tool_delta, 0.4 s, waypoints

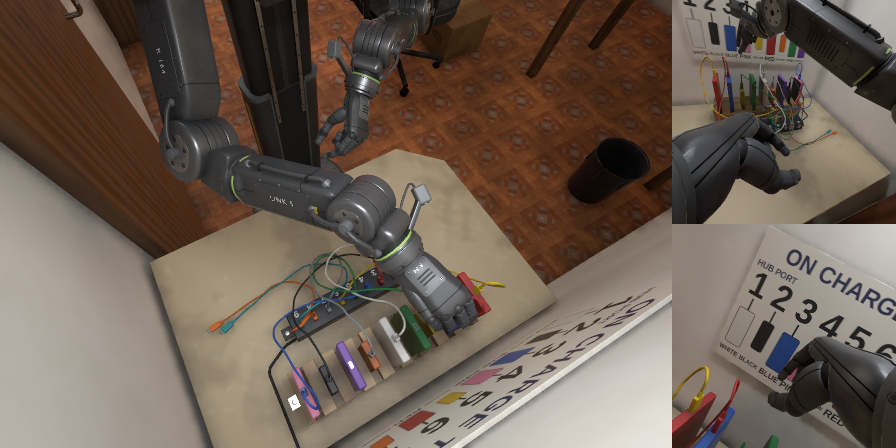R 174 501 105, 47 86 -22, 48 -46 -75, 9, tips 13 24 104, 13 54 105, 5 37 62, -8 34 55, -17 33 50. L -18 555 422, -71 66 -25, -41 -10 90, 11, tips 13 -23 104, 13 -56 106, 5 -37 62, -8 -34 55, -18 -33 50. Base. Camera 759, 1 90 43, 100 -1 0

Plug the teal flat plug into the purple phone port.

R398491395445474487501t500501500i500500500m500500500r500500500l500500500 L500500500500500500501t500501500i500499500m500500500r500500500l500500500 B500500500
